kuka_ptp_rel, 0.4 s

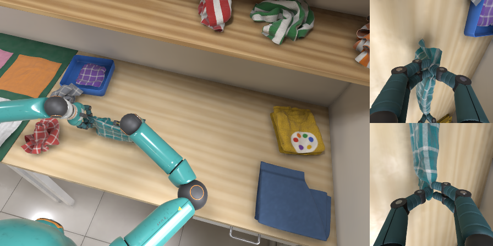R joints 95 59 -50 104 69 -87 59, 601 -138 906, 40 11 -91, 91 5 41, 0, tips 0 -8 144, 12 8 145, -12 9 145. L joints 106 53 -64 101 -111 85 72, 601 80 906, 42 -7 -90, 91 3 42, 0, tips 0 5 142, 12 -7 144, -12 -6 144. Torso joints 381. Base. Camera 109 -404 1842, 53 8 -84, 25 -97 6

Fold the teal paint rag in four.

R: PTP_REL {A1 -3.66, A2 2.26, A3 0.09, A4 7.61, A5 -3.21, A6 1.36, A7 4.70}
R: GRIP(0.2)
L: PTP_REL {A1 -2.31, A2 1.25, A3 -0.87, A4 7.29, A5 -4.00, A6 0.04, A7 5.64}
